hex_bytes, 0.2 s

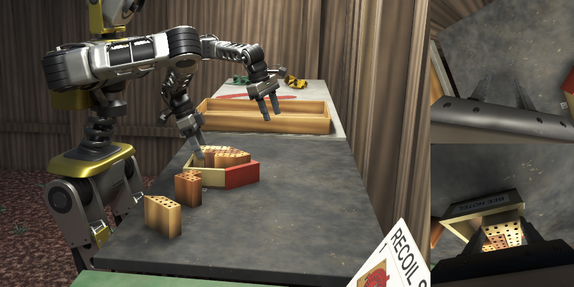R -43 427 1417, 39 92 -6, 16 -1 99, 69. L 189 353 1596, 33 95 0, -65 22 -72, 48. Base. Camera 505, 0 27 96, 100 1 0

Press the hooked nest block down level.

80080080080080080077A8008008008008008008F3800800800
